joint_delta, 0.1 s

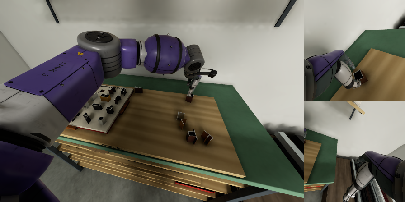R joints 170 75 -79 115 -84 115 -129, 369 -340 365, 0 0 -100, 97 -26 0, 96, tips 15 -12 123, 21 106 124, 4 106 125, -13 107 122. L joints 132 22 -106 74 73 -57 54, 681 53 80, 0 0 -100, -99 13 0, 25, tips 15 -19 125, 15 -74 126, 6 -43 74, -10 -40 66. Torso joints 353. Base. Head 27 40. Camera 184 39 392, 68 35 -64, 45 -89 0

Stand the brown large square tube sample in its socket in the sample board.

R501499500499500501500500 L500500483501499520510501t500500500i500500500m500500500r500500500 B500500500 E500500
